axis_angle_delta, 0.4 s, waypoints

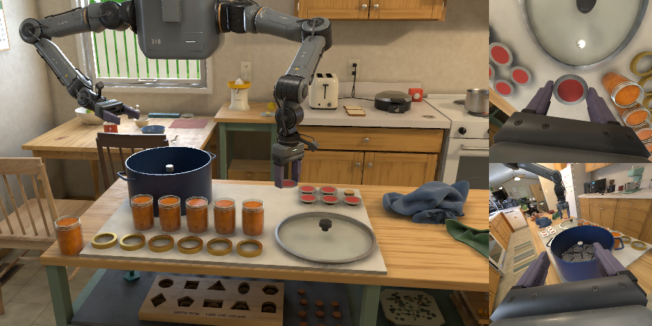R 238 -154 273, 41 89 -21, 91 -42 0, 84. L 467 451 147, 0 0 -100, 75 -66 0, 64. Base. Camera 1730 491 665, -93 -13 -34, -14 99 0

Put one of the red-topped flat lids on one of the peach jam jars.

right position: 0.0 0.0 0.0
left position: 7.9 -7.8 0.0; rotation: 0.14 -0.98 0.13 0.1; gripper: 5.4
base: 0.0 0.0 0.0
